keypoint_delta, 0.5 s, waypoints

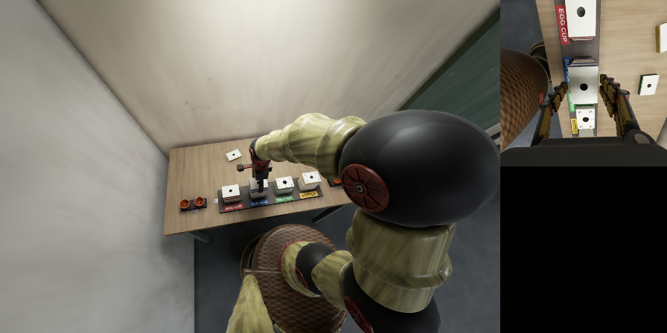R 42 736 327, 1 100 0, -17 0 99, 71. Camera 1723, 0 87 49, 100 0 0

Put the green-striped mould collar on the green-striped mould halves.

R502461514500501501500500501
